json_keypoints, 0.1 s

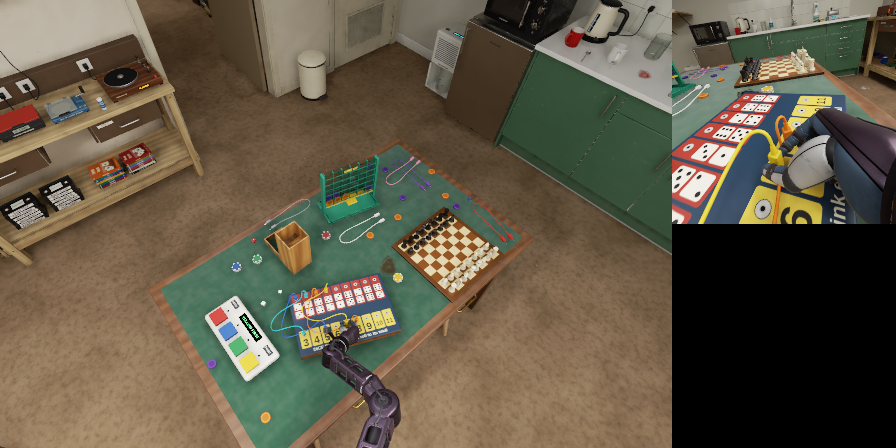R 485 -609 55, 65 -36 -67, -48 -88 0, 6, tips 19 27 104, 14 53 106, 6 38 53, -9 36 47, -18 35 43. Base. Camera 119 -195 1472, 42 -41 -81, -70 -72 0
{"arm": {"points": [407.2, -566.0, 135.9, 491.4, -597.8, 55.4, 479.0, -620.2, 55.4], "thumb": [19.3, 26.9, 104.3], "index": [14.0, 52.5, 105.6], "middle": [5.6, 37.7, 53.0], "ring": [-8.8, 36.4, 46.9], "little": [-18.3, 34.8, 42.9]}, "base": [0.0, 0.0, 0.000]}

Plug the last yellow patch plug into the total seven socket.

{"arm": {"points": [407.1, -566.1, 135.9, 493.4, -594.3, 55.6, 477.0, -624.0, 55.6], "thumb": [14.1, 21.7, 104.3], "index": [12.6, 58.5, 105.2], "middle": [5.6, 37.6, 58.3], "ring": [-8.8, 34.7, 51.6], "little": [-17.8, 33.3, 47.1]}, "base": [0.0, -0.1, 0.000]}
